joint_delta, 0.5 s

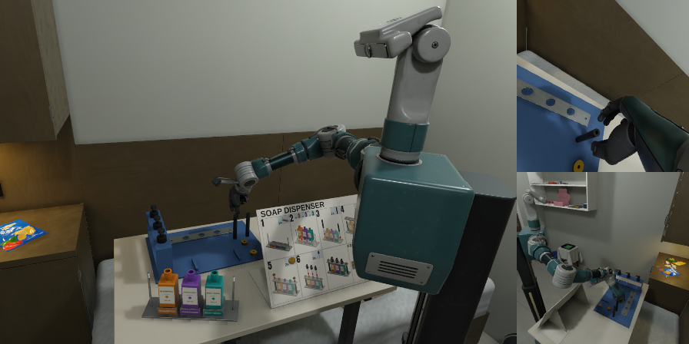R joints 79 68 -103 93 44 -69 100, 543 -442 134, -1 0 -100, 54 -84 0, 37, tips 15 21 124, 24 72 125, 7 73 125, -10 40 66, -21 39 59. Torso joints 808. Base. Camera 137 634 741, 27 -90 -36, -95 -30 5

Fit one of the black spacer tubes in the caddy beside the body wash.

R467484496479476526528485t500507500i500493500m500490500r500500500l500500500 B500500500
